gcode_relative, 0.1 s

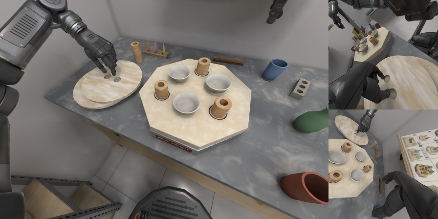R 535 -177 259, 18 -18 -97, 70 71 0, 83, tips 15 -3 124, 24 96 126, 7 96 126, -10 40 66, -21 39 60. L 584 321 75, 0 0 -100, 25 97 0, 18, tips 15 -24 124, 15 -70 125, 6 -44 74, -10 -40 66, -22 -39 59. Base. Camera 251 17 359, 54 15 -83, 18 -98 -7

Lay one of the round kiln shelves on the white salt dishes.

T1 G91 G1 X0.0 Y0.0 Z0.0 A0.0 B0.0 C0.0 S83.2
T2 G91 G1 X0.0 Y0.1 Z-3.7 A0.0 B0.0 C-0.3 S17.9
